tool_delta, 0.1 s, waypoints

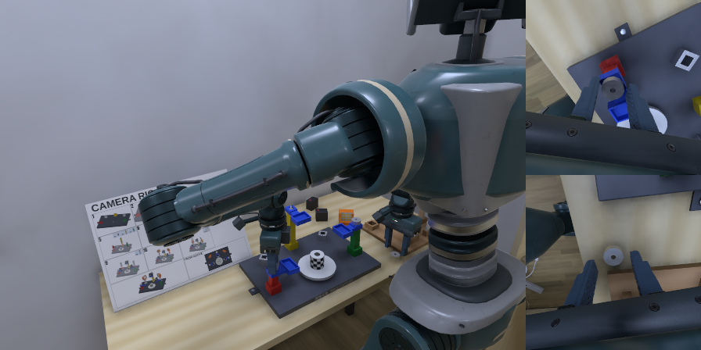R 374 621 809, 0 100 0, -60 0 80, 44. L -5 558 679, -3 100 -1, 16 1 99, 35. Base. Camera 662, -2 40 92, 100 6 0

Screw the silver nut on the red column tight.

R500500500500500501500 L499500500500501576485 B500500500
